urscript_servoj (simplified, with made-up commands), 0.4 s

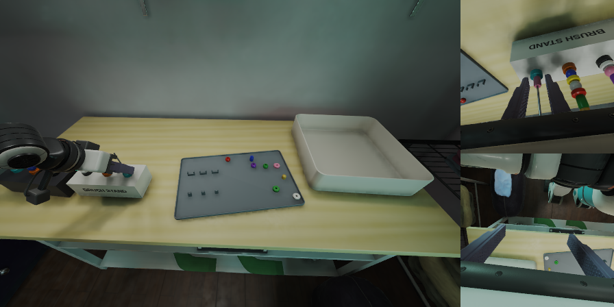R joints 157 70 -99 128 -34 115 -110, 201 -280 355, 0 0 -100, 0 100 0, 128. L joints 88 89 -96 127 64 -59 44, 457 381 100, 53 -1 -85, 2 100 0, 33. Torso joints 331. Base. Camera 152 9 504, 71 8 -70, 11 -99 0
right: servoj([2.7471, 1.2195, -1.7203, 2.2413, -0.5983, 2.0112, -1.9131])
right: rq_move(0)
left: servoj([1.5355, 1.5611, -1.6692, 2.2162, 1.1126, -1.0324, 0.7629])
left: rq_move(189)
set_torso([0.331])
set_base([0.000, 0.000, 0.0000])

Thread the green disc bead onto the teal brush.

left: servoj([1.5650, 1.5670, -1.6277, 2.2231, 1.1678, -1.0843, 0.7366])
set_base([0.000, 0.000, 0.0001])
